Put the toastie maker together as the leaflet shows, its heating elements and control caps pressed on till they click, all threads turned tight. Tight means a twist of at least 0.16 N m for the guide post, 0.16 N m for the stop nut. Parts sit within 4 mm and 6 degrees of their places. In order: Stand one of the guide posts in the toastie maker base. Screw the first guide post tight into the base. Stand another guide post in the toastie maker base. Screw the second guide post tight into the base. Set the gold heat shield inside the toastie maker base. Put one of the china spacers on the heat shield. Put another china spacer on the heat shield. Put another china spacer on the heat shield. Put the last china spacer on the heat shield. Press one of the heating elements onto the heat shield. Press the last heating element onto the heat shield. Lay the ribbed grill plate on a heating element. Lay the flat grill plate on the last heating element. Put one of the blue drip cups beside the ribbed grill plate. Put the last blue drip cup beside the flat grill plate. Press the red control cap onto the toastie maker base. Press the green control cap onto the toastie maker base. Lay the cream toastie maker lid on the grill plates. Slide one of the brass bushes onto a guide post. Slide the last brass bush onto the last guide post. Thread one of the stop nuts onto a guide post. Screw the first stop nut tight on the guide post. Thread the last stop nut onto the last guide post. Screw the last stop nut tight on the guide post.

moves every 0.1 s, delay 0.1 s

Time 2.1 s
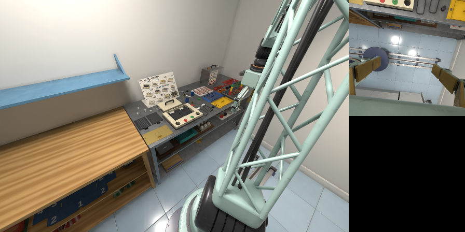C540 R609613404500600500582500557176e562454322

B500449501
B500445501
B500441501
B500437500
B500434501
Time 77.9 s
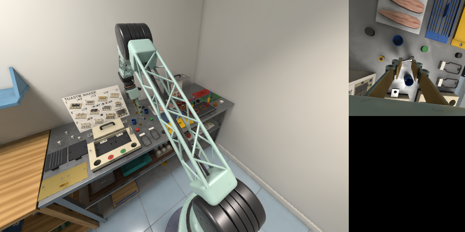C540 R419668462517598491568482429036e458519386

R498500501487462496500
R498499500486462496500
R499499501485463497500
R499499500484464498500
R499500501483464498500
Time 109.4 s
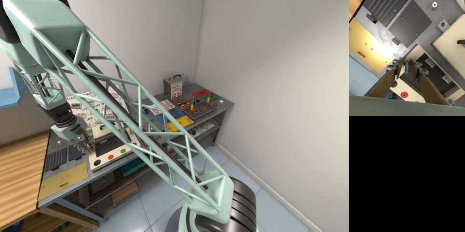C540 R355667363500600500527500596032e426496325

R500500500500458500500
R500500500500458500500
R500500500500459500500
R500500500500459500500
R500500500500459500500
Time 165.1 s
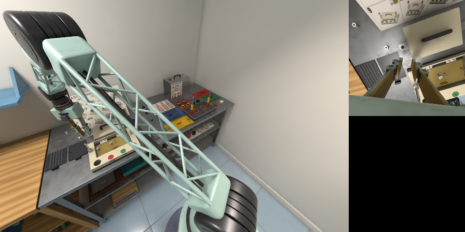C540 R330661393502600499597498525034e413521341

R449521512501474503500
R466524509501482503500
R480523505501490503500
R492515502501496503500
R496508501
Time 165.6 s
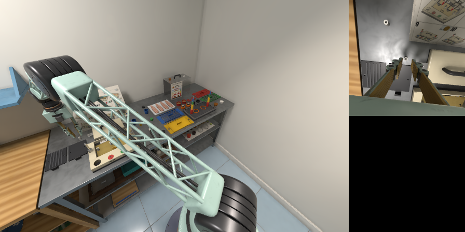C540 R311671398502600499583499556034e403541344

R500503500
R500502500
hold
hold
hold
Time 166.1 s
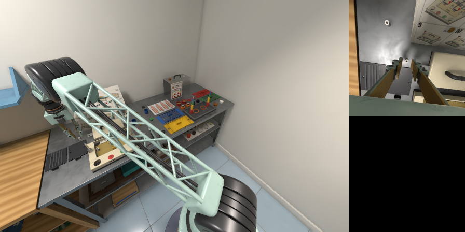C540 R310673398500600500583500556034e404540344

R500502500500500500496
R499505500
R499510500
R499514500
R500513501
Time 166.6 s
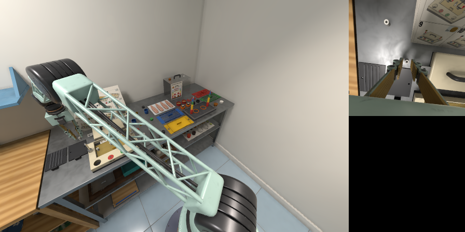C540 R310675398500600500583500556030e403541344

R500508501
R500503500
hold
hold
R500499500500500500482
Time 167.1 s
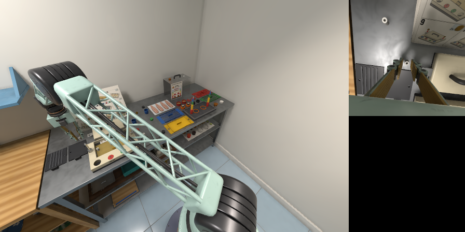C540 R310679398500600500583500556030e402544344

hold
hold
hold
hold
hold
R500497500
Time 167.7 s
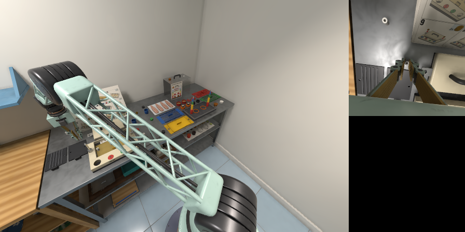C540 R310678398500600500583500556015e402544344

R500491500
R503479500500499500500
R508469499500496500500
R522465496500489500500
R538469494500482500500
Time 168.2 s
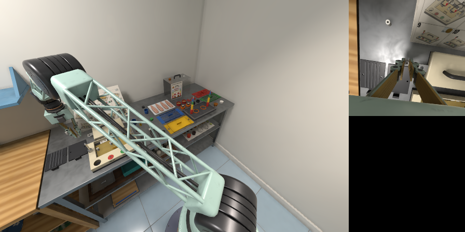C540 R313669398499600500580500560015e405537343

R552479492499476499500
R560489491499472498500
R562496491499470497500
R563497490499470497500
R563497490499470497500
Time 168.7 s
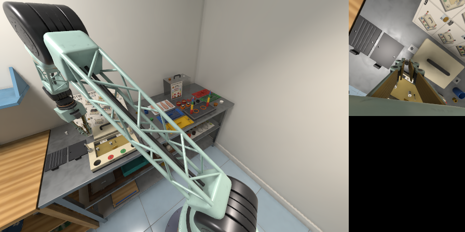C540 R341661393498600501543500590015e421510340

R563497490499470497500
R562497490499470497500
R562498491499470497500
R559498492499472497500
R553498492499475497500
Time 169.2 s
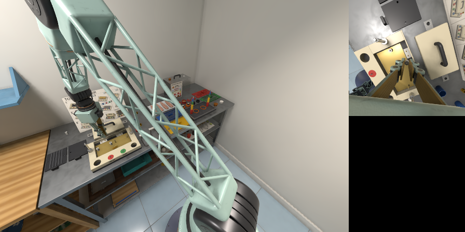C540 R374660388498600501490499599015e439491338

R538502494499482497500
R522507497499489497500
R508509500499495497500
R501508501
hold
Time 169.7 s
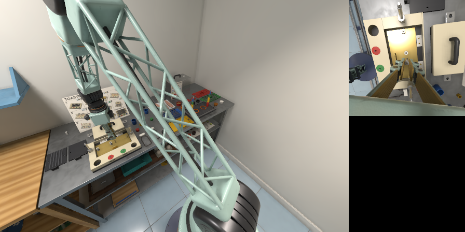C540 R388661385500600500467500594015e446485338

R500502500
hold
hold
hold
R500501500
R500503500
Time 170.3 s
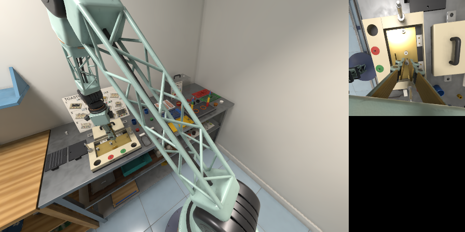C540 R388662385500600500467500594015e445486339

R500506500
R500507500
R500509500
R500510500
R500514500
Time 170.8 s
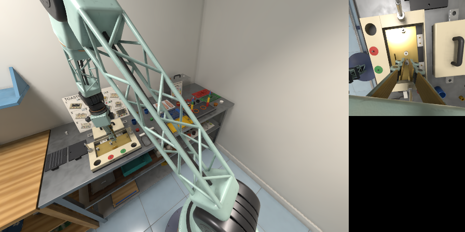C540 R388667385500600500467500594015e444488340

R500516500
R500513500
R500508500
hold
hold
